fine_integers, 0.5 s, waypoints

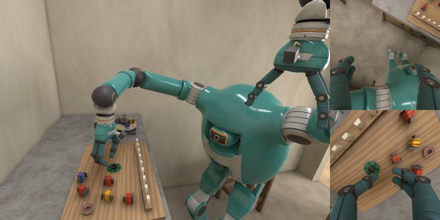R 577 -180 899, -1 0 -100, 86 52 -1, 30, tips 0 -24 145, 12 23 147, -12 23 147. L 301 219 1181, 0 0 -100, 0 -100 0, 126, tips 0 75 145, 12 -74 147, -12 -74 147. Base. Camera 736 333 1286, -59 -73 -34, -80 60 8
57715,-17989,89913,-15381,-27300,50,2974,0,-2365,14539,1151,2296,14673,-1152,2342,14711,30084,21890,118080,31412,4,12,12610,0,7514,14544,1151,-7405,14655,-1152,-7405,14655,0,0,0

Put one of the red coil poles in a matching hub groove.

59950,-15015,88119,-15050,-27567,-14,2992,0,-2342,14558,1151,2284,14678,-1151,2374,14733,30078,21867,118045,31404,2,-2,12610,0,7514,14545,1151,-7405,14655,-1151,-7405,14655,-2,-12,0
